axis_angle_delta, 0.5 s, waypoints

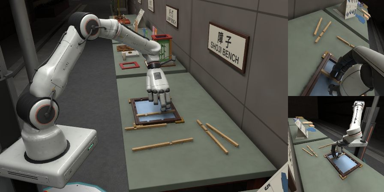R 421 459 42, 3 7 -100, 42 -91 -5, 20, tips 21 44 176, 33 86 177, 9 86 176, -14 56 94, -31 55 85. Camera 680 -669 634, -28 87 -42, 96 29 -4

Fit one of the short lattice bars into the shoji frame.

position: -0.4 -0.3 0.8; rotation: 0.58 0.78 0.23 0.6; gripper: 2.5; thumb: 0.0 0.0 0.0; index: 0.1 0.4 0.1; middle: 0.0 0.5 0.3; ring: 0.0 0.0 0.0; little: 0.0 0.0 0.0
